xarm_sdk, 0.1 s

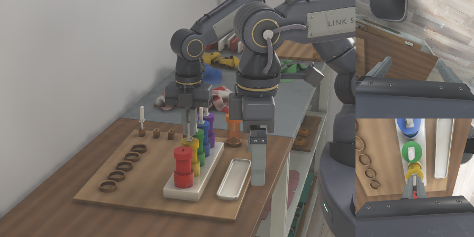R 500 -118 165, 0 0 -100, -98 21 0, 7. L 361 381 325, 0 0 -100, 0 100 0, 110. Base. Camera 415 1267 758, 8 -92 -37, -100 -7 -2
right.set_servo_cartesian([500.4, -118.4, 165.0, -180.0, 0.0, -102.2])
right.set_gripper_position(55)
left.set_servo_cartesian([361.0, 381.1, 324.7, -179.9, -0.1, -180.0])
left.set_gripper_position(850)
base.move(0.0, 0.0, 0.0)

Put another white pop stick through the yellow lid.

right.set_servo_cartesian([500.3, -118.0, 160.5, -180.0, 0.0, -102.2])
right.set_gripper_position(218)
left.set_servo_cartesian([360.7, 381.3, 324.8, -179.9, -0.2, -180.0])
base.move(-0.1, 0.0, 0.0)
